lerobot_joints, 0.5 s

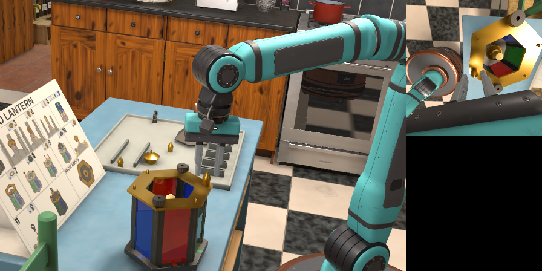R joints -14 -10 108 0 81 112, 541 122 212, 0 0 -100, 99 -13 0, 29. Camera 789 1118 731, -21 -89 -39, -98 19 8
{"j1.pos": -14.2, "j2.pos": -9.8, "j3.pos": 108.3, "j4.pos": 0.1, "j5.pos": 81.1, "j6.pos": 111.7, "grip.pos": 27}

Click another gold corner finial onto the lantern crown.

{"j1.pos": -5.0, "j2.pos": -11.1, "j3.pos": 105.9, "j4.pos": 0.2, "j5.pos": 84.9, "j6.pos": 102.9, "grip.pos": 27}
